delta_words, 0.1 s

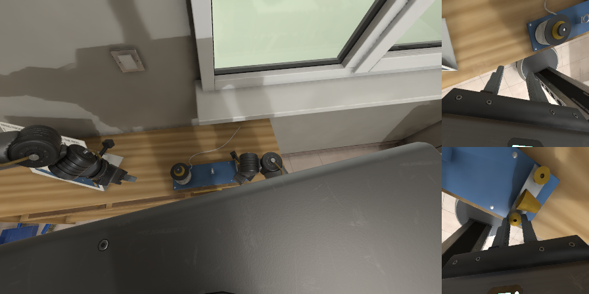R 105 800 232, -1 100 6, 64 -5 77, 23. L -357 618 180, 18 98 9, 90 -12 -42, 46. Base. Camera 849, 0 90 44, 100 0 0

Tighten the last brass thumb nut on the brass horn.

R away 1 cw 31 tipleft 2 close 23 L away 1 B500500500
